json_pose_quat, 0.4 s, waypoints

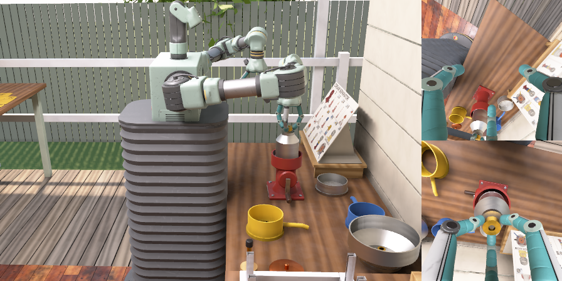R 445 -1 290, 0 0 -100, 34 94 0, 33, tips 0 -23 147, 22 13 146, -21 12 147. L 339 329 349, 0 0 -100, 51 86 0, 108, tips 0 62 147, 54 -31 147, -54 -31 147. Base. Camera 210 -1627 861, -4 93 -36, 100 4 -1
{"right": {"position": [0.445, -0.001, 0.290], "rotation": [0.001, -0.175, -0.985, 0.001], "gripper": 0.033, "thumb": [0.000, -0.023, 0.147], "index": [0.022, 0.013, 0.146], "middle": [-0.021, 0.012, 0.147]}, "left": {"position": [0.339, 0.329, 0.349], "rotation": [0.001, 0.264, 0.964, 0.000], "gripper": 0.108, "thumb": [0.000, 0.062, 0.147], "index": [0.054, -0.031, 0.147], "middle": [-0.054, -0.031, 0.147]}, "base": [0.000, 0.000, 0.000]}

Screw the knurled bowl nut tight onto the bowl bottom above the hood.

{"right": {"position": [0.444, 0.000, 0.290], "rotation": [-0.001, 0.255, -0.967, 0.001], "gripper": 0.044, "thumb": [0.000, -0.029, 0.146], "index": [0.025, 0.015, 0.146], "middle": [-0.027, 0.016, 0.146]}, "left": {"position": [0.339, 0.329, 0.348]}}
